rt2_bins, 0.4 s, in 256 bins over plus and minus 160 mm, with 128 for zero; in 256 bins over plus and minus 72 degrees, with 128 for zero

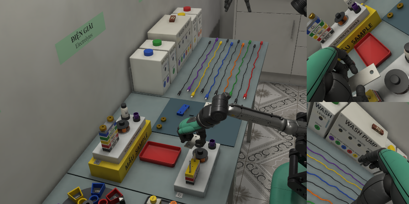R 518 -297 339, 0 0 -100, 100 0 0, 96, tips 15 -12 123, 21 106 124, 4 106 125, -13 107 122, -28 104 102. L 536 561 152, 0 -1 -100, -98 19 0, 14, tips 18 -26 107, 17 -65 108, 6 -45 63, -10 -42 56, -22 -42 51. Base. Camera 292 1412 929, 34 -76 -56, -93 -35 -8

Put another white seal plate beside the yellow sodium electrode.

0 128 128 128 128 128 128 0 128 128 128 128 128 128 128 128 128 128 128 128 128 128 128 119 163 122 129 128 143 255 128 128 128 128 128 128 128 128 128 128 128 128 128 128 128 128 128 128
